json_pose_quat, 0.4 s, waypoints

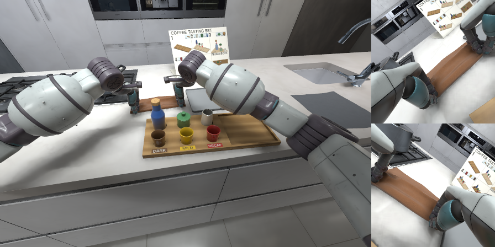R 859 26 941, -1 0 -100, 96 29 -1, 0, tips 20 49 154, 26 65 154, 6 60 154. L 804 241 941, -1 0 -100, -100 -5 1, 0, tips 19 -48 153, 28 -62 155, 6 -61 154. Base. Head 0 42. Camera 229 0 1361, 75 0 -67, 0 -100 0
{"right": {"position": [0.859, 0.026, 0.941], "rotation": [0.004, -0.596, -0.803, 0.005], "gripper": 0.000, "thumb": [0.020, 0.049, 0.154], "index": [0.026, 0.065, 0.154], "middle": [0.006, 0.060, 0.154]}, "left": {"position": [0.804, 0.241, 0.941], "rotation": [0.002, 0.724, -0.690, -0.004], "gripper": 0.000, "thumb": [0.019, -0.048, 0.153], "index": [0.028, -0.062, 0.155], "middle": [0.006, -0.061, 0.154]}, "base": [0.000, 0.000, 0.000], "head": [-0.002, 0.732]}

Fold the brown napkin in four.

{"right": {"position": [0.865, 0.025, 0.958], "rotation": [0.004, -0.600, -0.800, 0.005], "thumb": [0.024, 0.081, 0.140], "index": [0.029, 0.045, 0.146], "middle": [0.007, 0.052, 0.150]}, "left": {"position": [0.812, 0.243, 0.959], "rotation": [0.002, 0.720, -0.693, 0.002], "gripper": 0.001, "thumb": [0.025, -0.078, 0.141], "index": [0.029, -0.043, 0.146], "middle": [0.007, -0.054, 0.150]}}
